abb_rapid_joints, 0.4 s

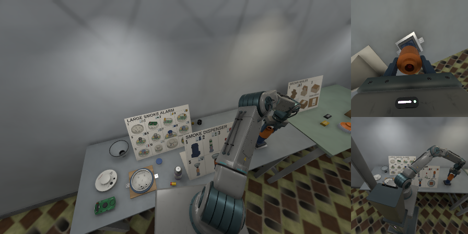R joints 31 63 -44 67 44 65 116, 461 -516 148, 1 0 -100, -20 -98 0, 59. Torso joints 593. Base. Camera 4 143 806, 70 -6 -72, -9 -100 0
MoveAbsJ [30.6,63.3,-44.4,66.7,44.1,65.4,115.6], vmax, fine, tool0;
g_MoveTo 58.9;
Set_torso [592.6];
Set_base [0.0,0.0,0.0];

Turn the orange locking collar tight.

MoveAbsJ [27.0,67.0,-53.7,66.8,53.1,69.4,166.1], vmax, fine, tool0;
g_MoveTo 72.9;
Set_torso [591.8];
